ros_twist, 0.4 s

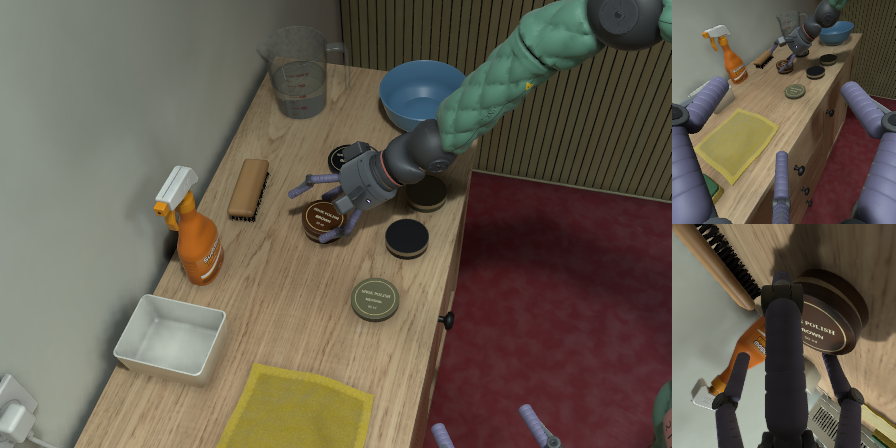R 692 -393 848, 79 8 -61, -61 -6 -79, 90. L 436 37 1033, 44 -89 -14, -84 -46 28, 102. Camera 497 331 1754, 13 -61 -78, -99 -14 -6

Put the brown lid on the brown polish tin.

right_twist: {linear: {x: 0.008, y: -0.001, z: -0.016}, angular: {x: -0.03, y: 0.24, z: -0.01}}
right_gripper: {position: 0.102}
left_twist: {linear: {x: 0.000, y: 0.000, z: 0.000}, angular: {x: 0.00, y: 0.00, z: 0.00}}
left_gripper: {position: 0.102}
